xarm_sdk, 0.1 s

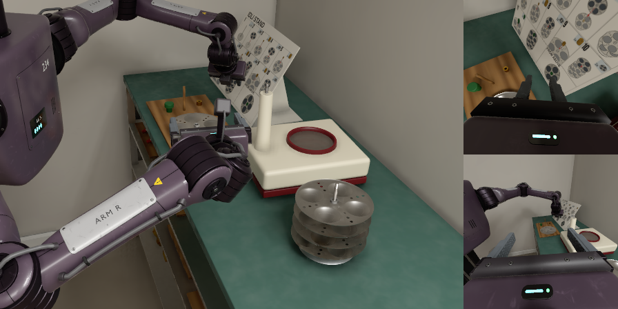R 472 -49 368, -26 96 -9, 96 27 2, 110. L 472 644 151, 11 71 -70, 99 -14 0, 36. Base. Camera 575 -922 837, -5 85 -52, 100 8 4
right.set_servo_cartesian([471.7, -48.7, 367.8, 164.6, -84.7, 120.7])
right.set_gripper_position(850)
left.set_servo_cartesian([472.1, 643.9, 150.6, 179.6, -45.5, 82.1])
left.set_gripper_position(278)
base.move(0.0, 0.0, 0.0)

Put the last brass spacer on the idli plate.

right.set_servo_cartesian([471.7, -48.7, 367.8, 164.0, -84.8, 121.4])
left.set_servo_cartesian([439.3, 671.7, 129.1, 179.7, -45.4, 91.0])
